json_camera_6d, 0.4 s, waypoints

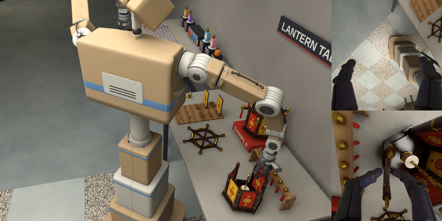R 481 328 1352, -5 79 61, -93 19 -32, 18, tips 0 -17 146, 0 17 147. L -232 -389 1556, -3 79 62, 90 28 -32, 126, tips 0 75 146, 0 -74 147. Base. Camera 1231, 2 -79 -62
{"right": {"position": [0.481, 0.328, 1.352], "rotation": [0.371, 0.580, -0.725, -0.928, 0.192, -0.320], "gripper": 0.018, "thumb": [0.000, -0.017, 0.146], "index": [0.000, 0.017, 0.147]}, "left": {"position": [-0.232, -0.389, 1.556], "rotation": [0.426, -0.549, 0.720, 0.905, 0.281, -0.321], "gripper": 0.126, "thumb": [0.000, 0.075, 0.146], "index": [0.000, -0.074, 0.147]}, "base": [0.000, 0.000, 0.000]}

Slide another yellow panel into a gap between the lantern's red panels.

{"right": {"position": [0.483, 0.256, 1.313], "rotation": [0.242, 0.602, -0.761, -0.969, 0.112, -0.219], "gripper": 0.025, "thumb": [0.000, -0.021, 0.146], "index": [0.000, 0.020, 0.147]}, "left": {"position": [-0.232, -0.389, 1.556], "rotation": [0.426, -0.548, 0.720, 0.905, 0.280, -0.322], "gripper": 0.126, "thumb": [0.000, 0.075, 0.146], "index": [0.000, -0.074, 0.147]}, "base": [0.000, 0.000, 0.000]}
